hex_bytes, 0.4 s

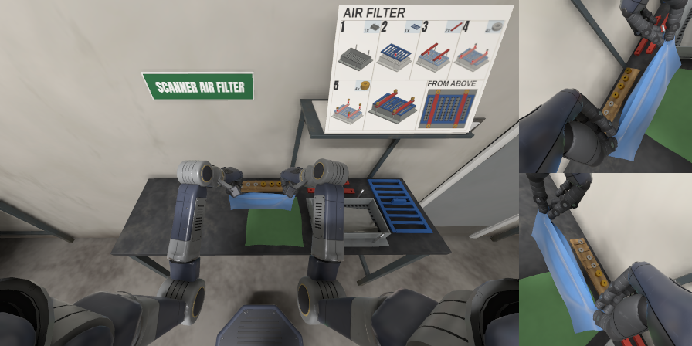R 104 556 394, 0 100 0, -54 0 84, 0, tips 16 34 123, 21 48 125, 5 45 124, -13 47 122, -28 49 109. L -88 556 394, 0 100 0, -53 0 -85, 0, tips 16 -34 124, 22 -48 125, 4 -45 124, -13 -47 121, -28 -49 110. Base. Head 0 49. Camera 789, 0 75 66, 100 0 0

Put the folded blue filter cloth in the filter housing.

7F97FB801800800800FFF8008008008008008008008008008008008008008008008077FB7FF800800800FEB800800800800800800800800800800800800800800800801216803800800
